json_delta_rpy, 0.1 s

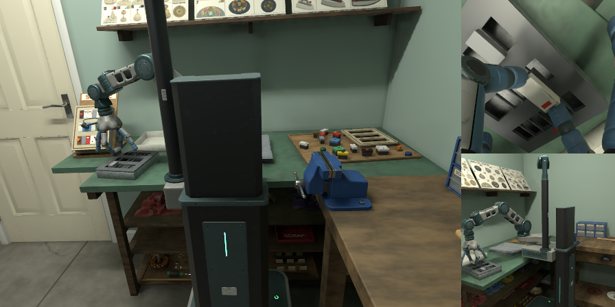R 302 549 95, -2 -8 -100, 99 -15 0, 38, tips 0 -28 156, 97 0 155, 0 29 156, -98 0 156. Base. Camera -894 -99 539, 92 10 -37, 8 -100 -6

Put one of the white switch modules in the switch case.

{"arm": {"position": {"x": -0.4, "y": 0.0, "z": -1.0}, "grip": 0.15}}
